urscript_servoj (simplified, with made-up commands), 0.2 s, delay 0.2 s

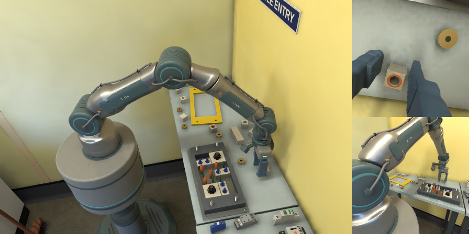R joints 34 54 79 0 47 -9, 575 -369 37, 0 0 -100, 43 90 0, 42. Torso joints 234. Base. Camera 40 -889 973, 27 69 -67, 89 -45 -11
servoj([0.5979, 0.9487, 1.3713, 0.0064, 0.8192, -0.1592])
rq_move(137)
set_torso([0.234])
set_base([0.000, 0.000, 0.0000])

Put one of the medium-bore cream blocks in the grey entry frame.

servoj([0.6014, 0.9634, 1.3688, 0.0064, 0.8041, -0.1628])
